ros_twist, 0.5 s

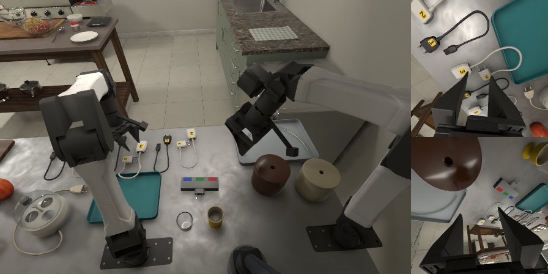R 294 -52 157, 14 34 -93, -69 71 15, 75. L 393 347 94, -5 -4 -100, -79 61 1, 45. Camera -93 99 640, 67 -3 -74, -7 -100 -3

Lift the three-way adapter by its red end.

right_twist: {linear: {x: -0.089, y: 0.179, z: -0.093}, angular: {x: 0.27, y: -0.31, z: 0.74}}
right_gripper: {position: 0.075}
left_twist: {linear: {x: -0.009, y: 0.043, z: -0.046}, angular: {x: 0.03, y: 0.04, z: 0.82}}
left_gripper: {position: 0.045}
